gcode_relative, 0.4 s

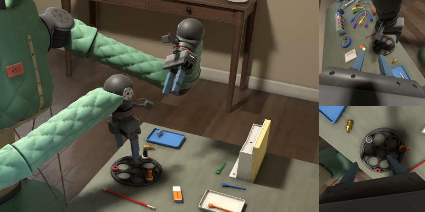R 676 -83 60, 10 9 -99, 93 -36 6, 82. L 739 51 230, 15 -73 -66, -81 29 -50, 40. Camera 1432 -1133 902, -46 75 -47, 84 55 4

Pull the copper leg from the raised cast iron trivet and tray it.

T1 G91 G1 X-2.3 Y5.9 Z-38.8 A-4.4 B4.9 C1.7 S82.0
T2 G91 G1 X0.0 Y-0.2 Z0.0
